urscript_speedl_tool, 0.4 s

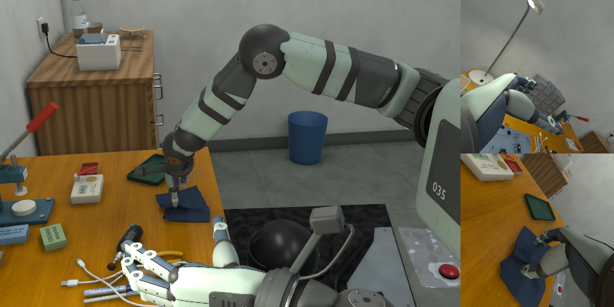R -132 591 980, -1 100 0, -15 -1 99, 47, tips 13 10 105, 20 69 106, 5 70 105, -8 34 55. L -55 295 406, -45 -3 89, 89 -4 45, 81, tips 13 10 103, 18 -89 104, 3 -89 105, -11 -90 102. Camera 628, 0 44 90, 100 0 0

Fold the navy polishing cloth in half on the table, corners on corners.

speedl(in_tool([0.014, -0.010, 0.015, 0.00, 0.00, -0.05]), a=5) # right
rq_move(104) # right
set_thumb([0.000, -0.004, 0.000]) # right
set_index([0.000, 0.003, -0.001]) # right
set_middle([0.000, 0.000, 0.000]) # right
set_ring([-0.001, -0.001, 0.003]) # right
speedl(in_tool([0.000, 0.000, 0.000, 0.00, 0.00, 0.00]), a=5) # left
rq_move(0) # left
set_thumb([0.000, 0.000, 0.000]) # left
set_index([0.000, 0.000, 0.000]) # left
set_middle([0.000, 0.000, 0.000]) # left
set_ring([0.000, 0.000, 0.000]) # left
